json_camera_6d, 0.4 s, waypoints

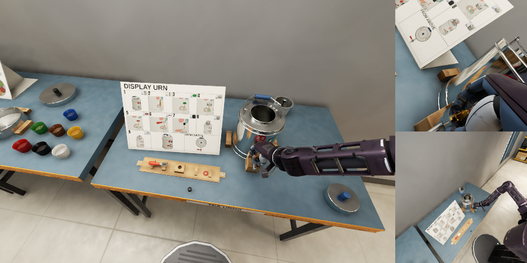R 225 103 660, 1 54 84, -31 -80 52, 25, tips 11 18 105, 20 56 105, 5 56 104, -8 33 50, -18 33 46. Base. Camera 676, 0 -63 -78
{"arm": {"position": [0.225, 0.103, 0.660], "rotation": [-0.950, 0.267, -0.158, -0.311, -0.799, 0.515], "gripper": 0.025, "thumb": [0.011, 0.018, 0.105], "index": [0.020, 0.056, 0.105], "middle": [0.005, 0.056, 0.104], "ring": [-0.008, 0.033, 0.050], "little": [-0.018, 0.033, 0.046]}, "base": [0.000, 0.000, 0.000]}

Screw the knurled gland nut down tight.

{"arm": {"position": [0.226, 0.103, 0.660], "rotation": [-0.847, -0.384, 0.368, 0.525, -0.715, 0.461], "gripper": 0.010, "thumb": [0.016, 0.039, 0.099], "index": [0.018, 0.048, 0.102], "middle": [0.005, 0.050, 0.102], "ring": [-0.008, 0.034, 0.048], "little": [-0.018, 0.034, 0.044]}, "base": [0.000, 0.000, 0.000]}
